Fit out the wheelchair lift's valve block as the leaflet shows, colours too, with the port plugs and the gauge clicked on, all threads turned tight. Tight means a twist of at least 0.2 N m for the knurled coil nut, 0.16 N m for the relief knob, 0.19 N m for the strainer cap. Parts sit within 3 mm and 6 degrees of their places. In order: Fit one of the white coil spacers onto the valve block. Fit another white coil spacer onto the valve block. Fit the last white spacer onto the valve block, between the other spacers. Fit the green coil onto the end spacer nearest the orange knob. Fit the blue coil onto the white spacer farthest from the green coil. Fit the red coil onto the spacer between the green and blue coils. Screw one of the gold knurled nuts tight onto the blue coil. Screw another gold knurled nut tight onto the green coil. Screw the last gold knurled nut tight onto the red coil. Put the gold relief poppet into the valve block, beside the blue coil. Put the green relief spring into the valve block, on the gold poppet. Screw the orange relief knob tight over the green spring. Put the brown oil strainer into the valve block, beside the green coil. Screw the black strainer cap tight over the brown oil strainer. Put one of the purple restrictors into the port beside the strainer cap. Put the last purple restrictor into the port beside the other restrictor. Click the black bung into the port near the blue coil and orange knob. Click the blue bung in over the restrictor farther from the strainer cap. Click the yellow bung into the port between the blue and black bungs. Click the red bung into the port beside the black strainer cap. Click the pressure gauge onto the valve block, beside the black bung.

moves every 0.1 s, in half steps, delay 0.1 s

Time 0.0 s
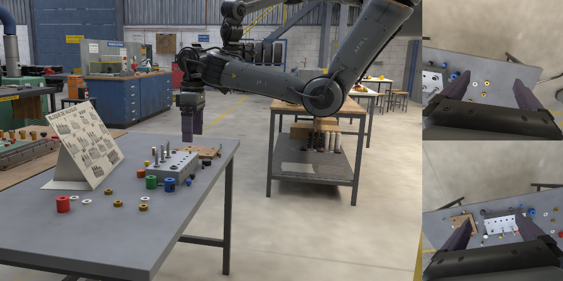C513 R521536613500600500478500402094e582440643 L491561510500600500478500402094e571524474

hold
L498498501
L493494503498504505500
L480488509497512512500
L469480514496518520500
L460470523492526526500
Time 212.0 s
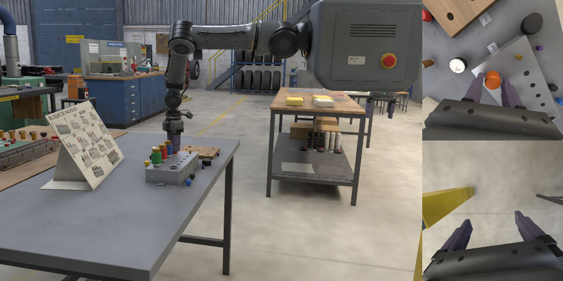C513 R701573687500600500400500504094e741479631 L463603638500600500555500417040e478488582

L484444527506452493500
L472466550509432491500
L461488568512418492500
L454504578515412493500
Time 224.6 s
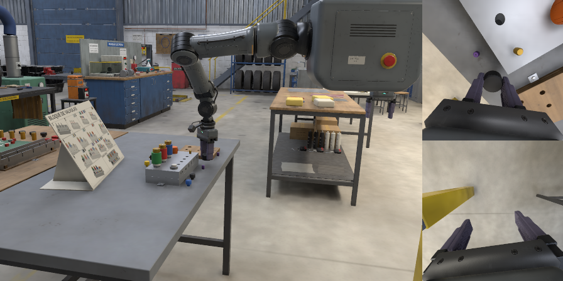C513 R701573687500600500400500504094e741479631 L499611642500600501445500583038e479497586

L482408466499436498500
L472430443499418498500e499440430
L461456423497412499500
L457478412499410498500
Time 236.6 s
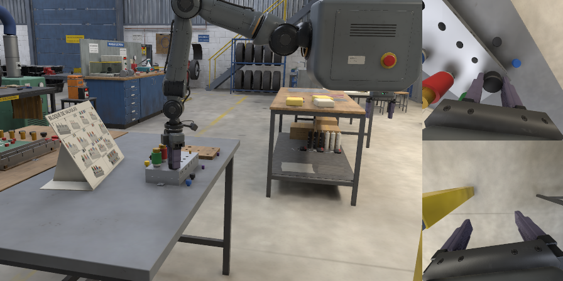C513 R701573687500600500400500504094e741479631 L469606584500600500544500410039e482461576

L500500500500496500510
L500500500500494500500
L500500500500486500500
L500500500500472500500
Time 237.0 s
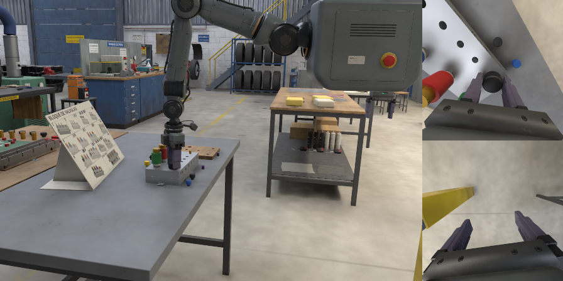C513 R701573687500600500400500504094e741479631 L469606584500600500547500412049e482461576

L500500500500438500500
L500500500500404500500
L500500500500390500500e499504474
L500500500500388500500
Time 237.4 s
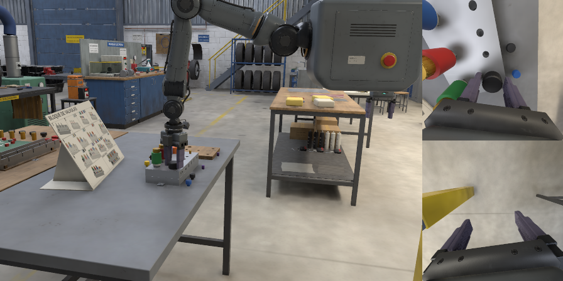C513 R701573687500600500400500504094e741479631 L469606584500600500586500450049e482462574

L500500500500388500500
L499500498500388500500
L500500500500386500500
L500500500500386500500
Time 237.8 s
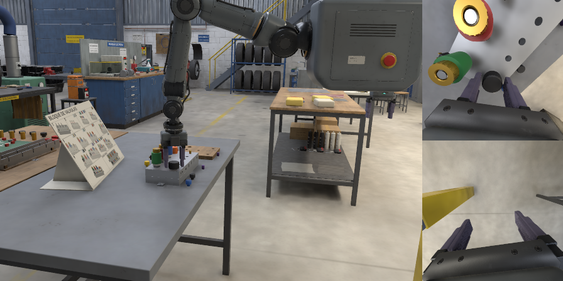C513 R701573687500600500400500504094e741479631 L469606584500600500595500532049e482462569

L500500500500388500500e501506478
L499500498498388501500
L500500500498388501500
L501500502500388500500
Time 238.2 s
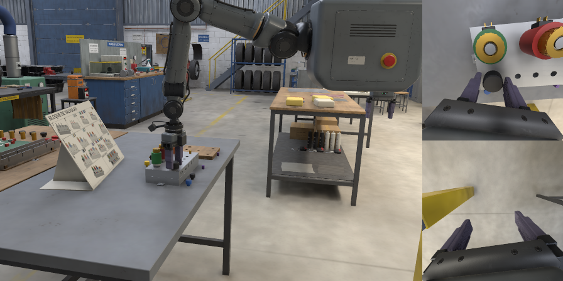C513 R701573687500600500400500504094e741479631 L469606584500600500537500593049e482464565

L500500500500388500500e502508475
L500500500500386500500
L500500500500388500500
L500500500500388500500
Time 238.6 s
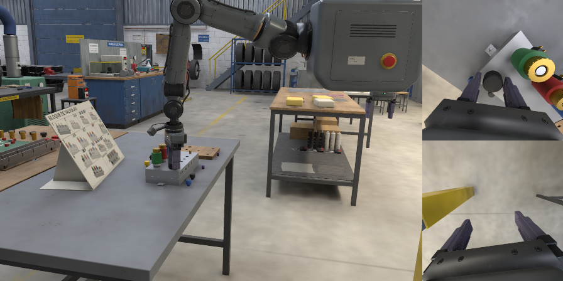C513 R701573687500600500400500504094e741479631 L469606584500600500454500589049e482465560

L500500500500386500500
L500500500500388500500e502510479
L500500500500388500500
L500500500500386500500
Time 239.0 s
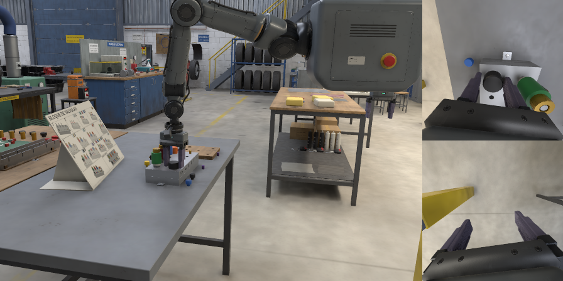C513 R701573687500600500400500504094e741479631 L469606584500600500403500523049e482467556

L500500500500388500500e504514474
L500500500499396498500
L500500500499434498500
hold
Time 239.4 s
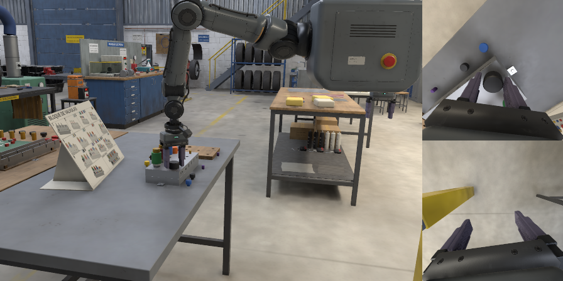C513 R701573687500600500400500504094e741479631 L469606584500600500415500447049e483470551

hold
hold
L500500500500502500480
L500500500501506502500
L500500500501514502500
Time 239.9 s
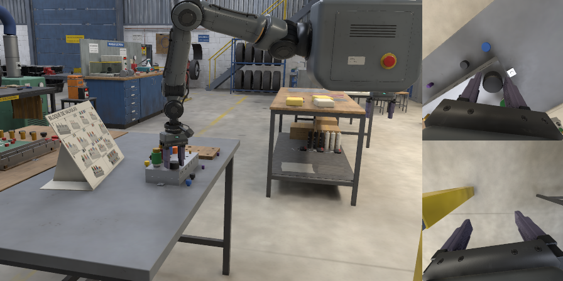C513 R701573687500600500400500504094e741479631 L469606584500600500417500444049e483470551

L500500500500528500500
L501500502499562498500
L501500502500596500500
L501500502500610500500
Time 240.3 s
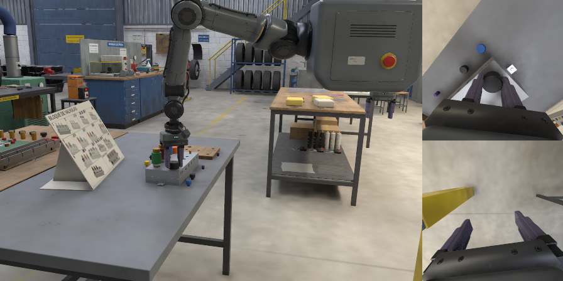C513 R701573687500600500400500504094e741479631 L469606584500600500405500468039e482469552

L501500502500612500500e498490519
L501500502500612500500
L503500501500614500500
L503500501500614500500
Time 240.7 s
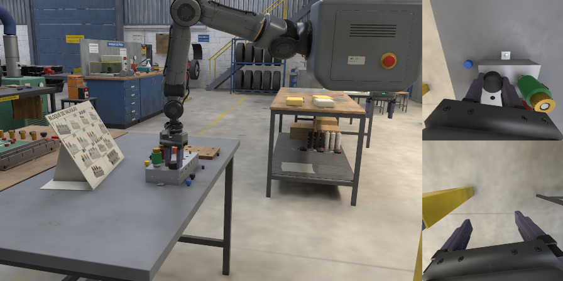C513 R701573687500600500400500504094e741479631 L469606584500600500413500549038e482466557

L503500501500612500500e499494516
L503500501500612500500
L503500501500612500500
L503500501500614500500
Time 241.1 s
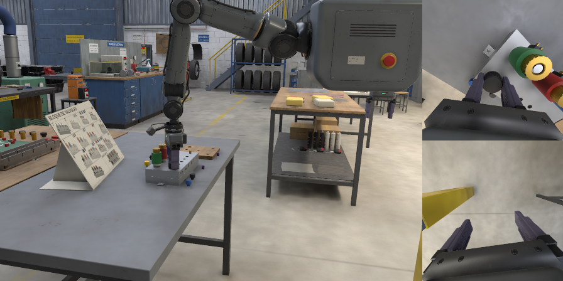C513 R701573687500600500400500504094e741479631 L469606584500600500481500598038e482465561

L503500501500614500500
L502500499500612500500e500496513
L502500499500612500500
L502500499500614500500
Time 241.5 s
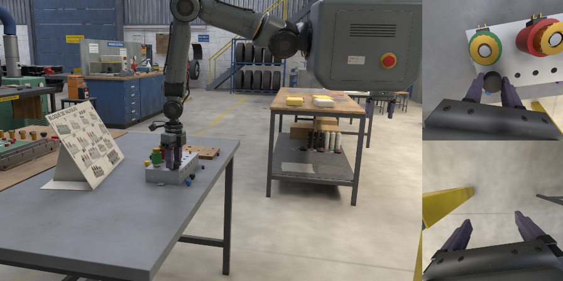C513 R701573687500600500400500504094e741479631 L469606584500600500561500579038e481463566

L502500499500614500500
L502500499500612500500
L502500499500612500500
L502500499500612500500e501496513
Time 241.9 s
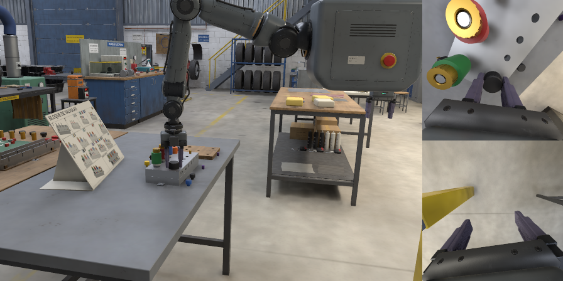C513 R701573687500600500400500504094e741479631 L469606584500600500600500505038e481462570

L502500499500612500500
L502500499500612500500
L500500500500604500500
L500500500500566500500
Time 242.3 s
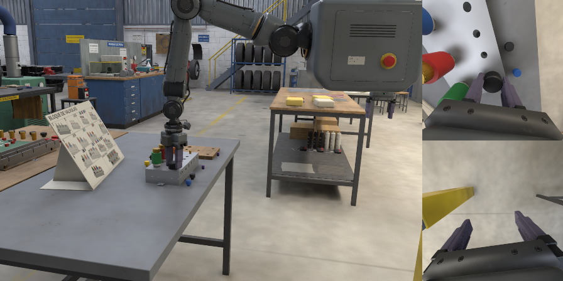C513 R701573687500600500400500504094e741479631 L469606584500600500569500428038e482462574

hold
hold
hold
L500500500500498500510
L500498500500494500500
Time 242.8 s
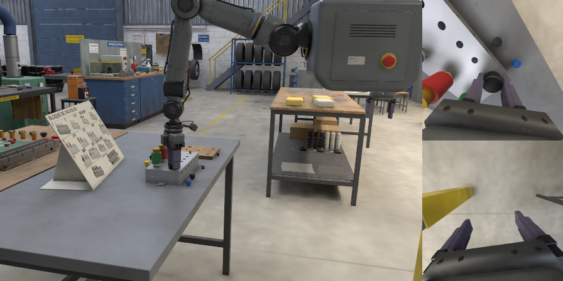C513 R701573687500600500400500504094e741479631 L469606584500600500545500411039e482462576

L500498500500486500500
L500498500500472500500
L499500498500438500500
L500500500500404500500
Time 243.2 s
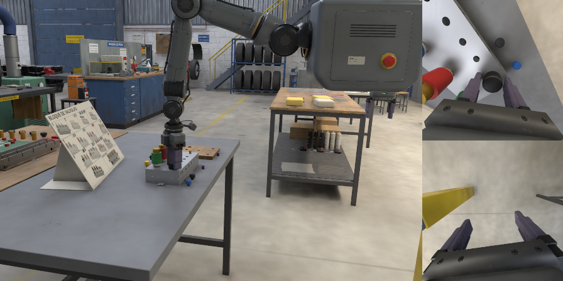C513 R701573687500600500400500504094e741479631 L469606584500600500556500417049e482462575

L500500500500390500500e499504474
L500500500500388500500
L500500500500388500500
L500500500500388500500
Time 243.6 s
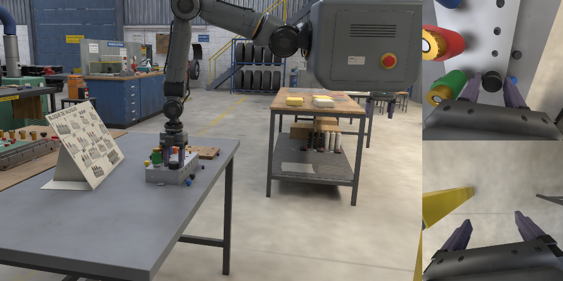C513 R701573687500600500400500504094e741479631 L469606584500600500598500480049e482462571

L500500500500388500500
L499500498498388501500
L500500500498388501500
L500500500500388500500e500506476
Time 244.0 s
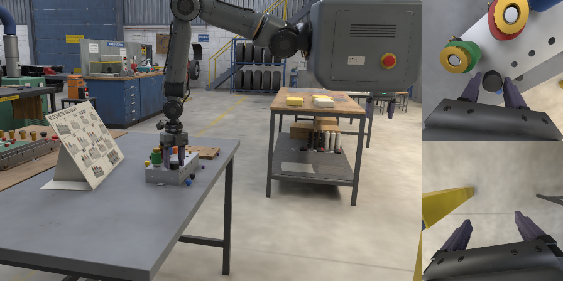C513 R701573687500600500400500504094e741479631 L469606584500600500579500561049e482463567

L500500500500388500500
L500500500500386500500
L500500500500388500500
L500500500500388500500
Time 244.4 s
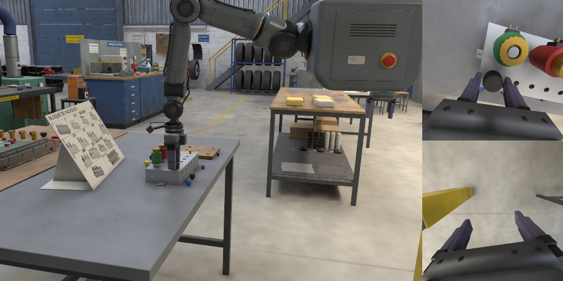C513 R701573687500600500400500504094e741479631 L469606584500600500505500600049e482464563

L500500500498388501500e502510475
L500500500500388500500
L500500500500388500500
L500500500499388498500
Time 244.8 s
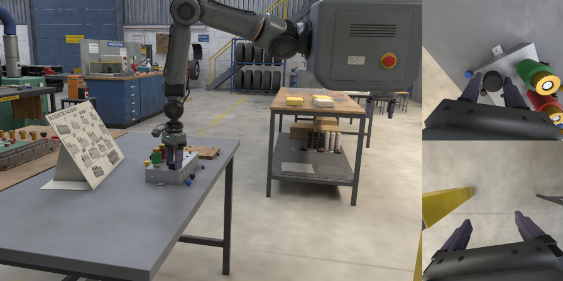C513 R701573687500600500400500504094e741479631 L469606584500600500428499570049e482466558

L501500502500388500500
L500500500500388500500e503512477
L500500500500386500500
L499500498500396500500
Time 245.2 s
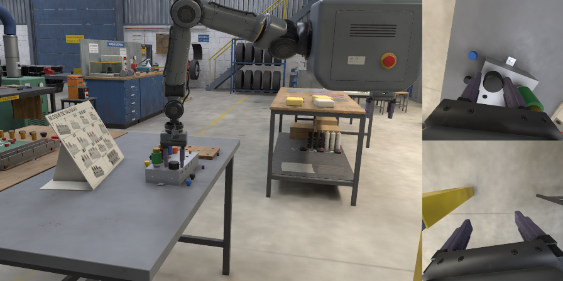C513 R701573687500600500400500504094e741479631 L469606584500600500400500492049e482468553

L500500500500436500500
L500500500500478500500
hold
L500500500500500500500
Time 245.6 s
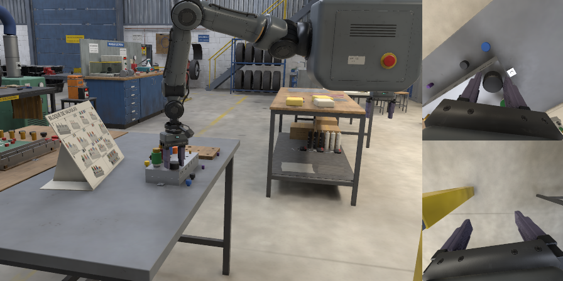C513 R701573687500600500400500504094e741479631 L469606584500600500417500444049e483469551

hold
L501500502500500500480
L501500502500502500500
L500500500500506500500
L500500500500516500500
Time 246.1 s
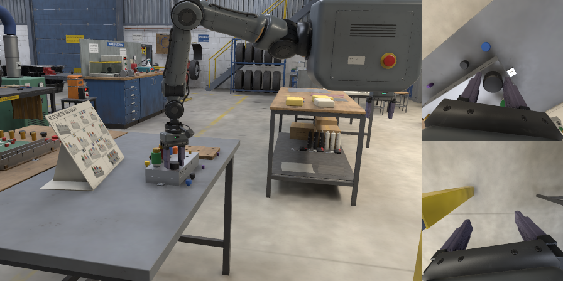C513 R701573687500600500400500504094e741479631 L469606584500600500416500445049e483470551

L500500500500528500500
L501500502500562500500e499496507
L501500502500596500500
L501500502500610500500
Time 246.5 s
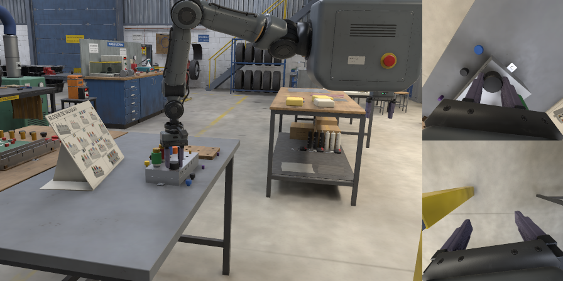C513 R701573687500600500400500504094e741479631 L469606584500600500402500478038e482469552

L501500502500612500500
L501500502500612500500
L503500501500612500500e499494516
L503500501500612500500
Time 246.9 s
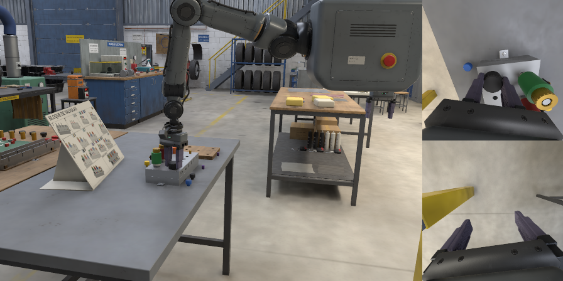C513 R701573687500600500400500504094e741479631 L469606584500600500419500559038e482466557

L503500501500614500500
L503500501500614500500
L503500501500612500500
L503500501500612500500
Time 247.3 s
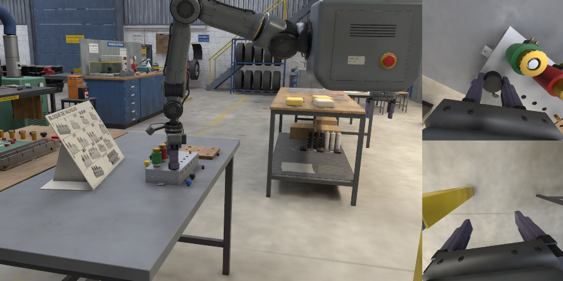C513 R701573687500600500400500504094e741479631 L469606584500600500492500600038e482465562

L502500499500612500500e500496513
L502500499500614500500
L502500499500612500500
L502500499500612500500
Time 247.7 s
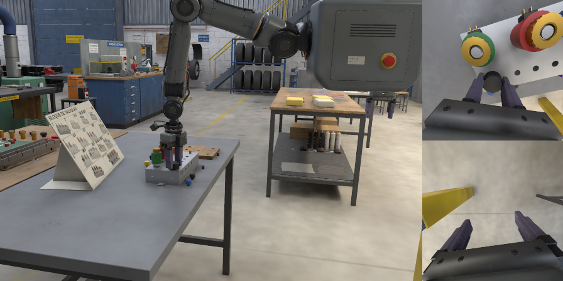C513 R701573687500600500400500504094e741479631 L469606584500600500570500571038e481464566

L502500499500612500500
L502500499500612500500
L502500499500612500500e500498515
L502500499500614500500
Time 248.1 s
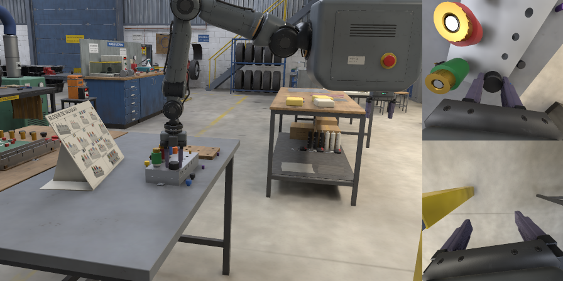C513 R701573687500600500400500504094e741479631 L469606584500600500600500494038e481463571

L502500499500614500500
L502500499500614500500
L500500500500476500500
hold
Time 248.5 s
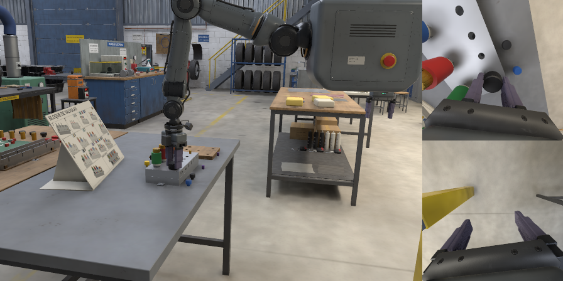C513 R701573687500600500400500504094e741479631 L469606584500600500571500429039e482462574

L499500498500462500500
hold
hold
L499502498500532500500
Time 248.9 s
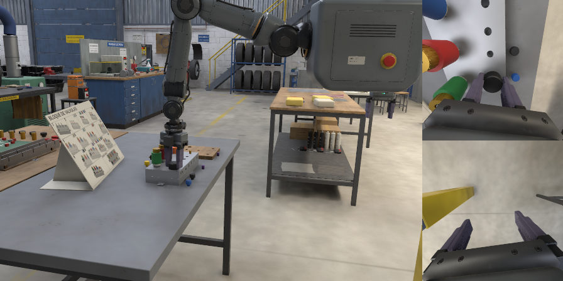C513 R701573687500600500400500504094e741479631 L469606584500600500588500453038e482462573

L500502496500566500500
L498502496500574500500
L498502496500568500500
L499502498500560500500
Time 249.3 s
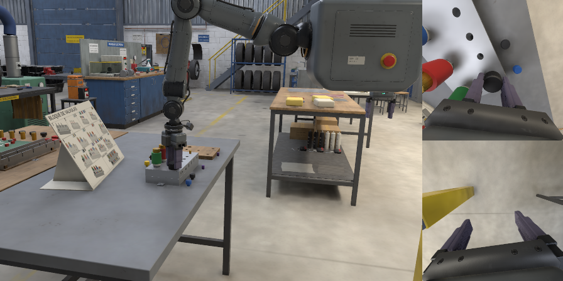C513 R701573687500600500400500504094e741479631 L469606584500600500562500422039e482462575

L501500497500552500500e501500502
L502500499500532500500
hold
hold
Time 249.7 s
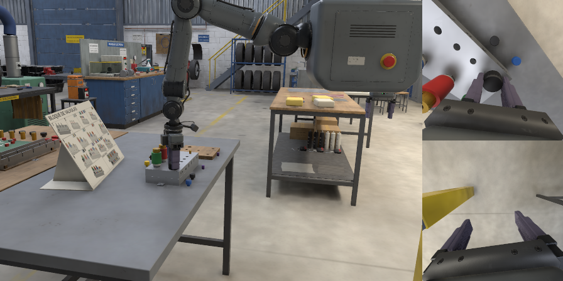C513 R701573687500600500400500504094e741479631 L469606584500600500537500407039e482462576

L502500499500502500510
L502500499500502500509
hold
hold
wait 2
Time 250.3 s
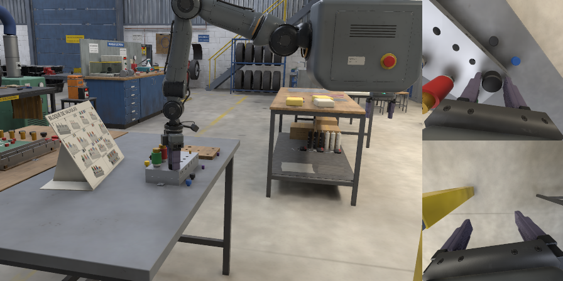C513 R701573687500600500400500504094e741479631 L469606584500600500536500407048e482462576

L498496501
L500474500
L501452502500496500500
L506456513500482500500
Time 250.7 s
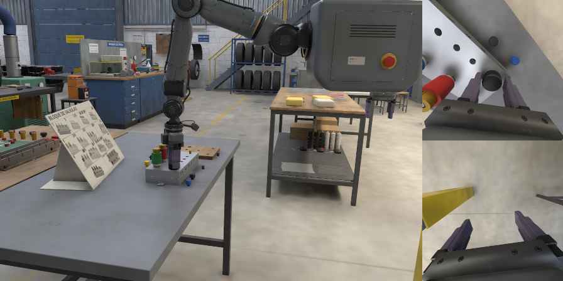C513 R701573687500600500400500504094e741479631 L469604584500600500536500407048e483459576

L515472524499464498500
L527486540499440498500
L534494555500420500500
L536498560500410500500
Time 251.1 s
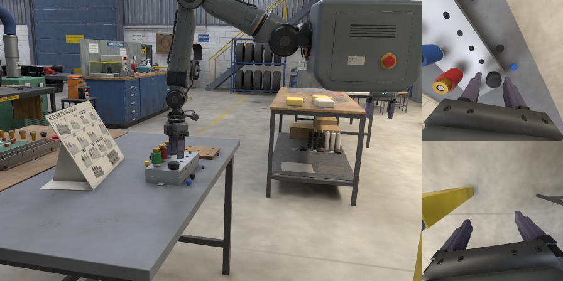C513 R701573687500600500400500504094e741479631 L472597589500600500560500420048e485453575

L536500560500406500500
L535500561500406500500
L536500560500408500500
L536502560500408500500
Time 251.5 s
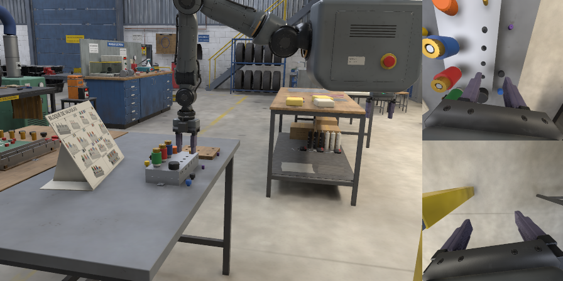C513 R701573687500600500400500504094e741479631 L480596602500600500597500477048e484457573

L538506560500408500500
L538512560500408500500
L536518559500408500500
L530530550500408500500
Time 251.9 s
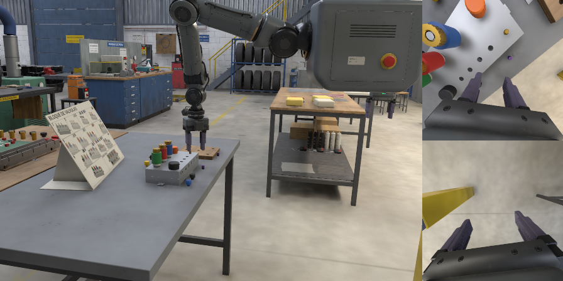C513 R701573687500600500400500504094e741479631 L489598615500600500589500545048e480466574

L524540542498414501500
L515550524500444500500
L506554508500476500500
L499548498500492500500
